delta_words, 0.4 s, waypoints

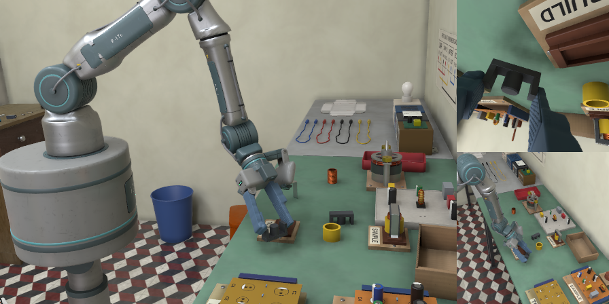R 103 476 1018, 38 69 -62, 86 -2 51, 58. Camera 540, -2 28 96, 100 6 0

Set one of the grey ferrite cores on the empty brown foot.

R right 8 up 11 away 50 ccw 22 tipright 1 close 12
